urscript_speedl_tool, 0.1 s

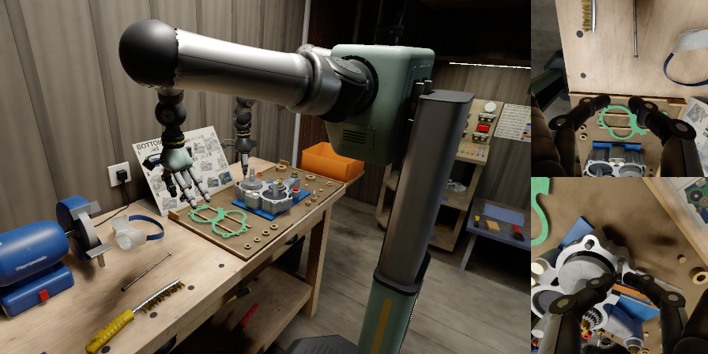R -70 497 1196, 6 100 -6, -20 7 98, 8, tips 0 -14 145, 23 103 129, 0 12 145, -23 103 129. L -234 401 765, 0 100 0, -79 0 61, 21, tips 0 20 145, 23 -101 131, 0 -18 146, -23 -102 129. Base. Camera 632, 2 40 92, 100 -4 0

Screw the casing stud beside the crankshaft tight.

speedl(in_tool([0.000, 0.000, 0.000, 0.00, 0.00, 0.00]), a=5) # right
rq_move(255) # right
set_thumb([0.000, 0.032, -0.002]) # right
set_index([0.000, 0.000, 0.000]) # right
set_middle([0.000, -0.029, -0.013]) # right
set_ring([0.000, 0.000, 0.000]) # right
speedl(in_tool([0.000, 0.000, 0.000, 0.00, 0.00, 0.00]), a=5) # left
rq_move(212) # left
set_thumb([0.000, 0.000, 0.000]) # left
set_index([0.000, 0.000, 0.000]) # left
set_middle([0.000, 0.000, 0.000]) # left
set_ring([0.000, 0.000, 0.000]) # left
set_base([0.000, 0.000, 0.00])
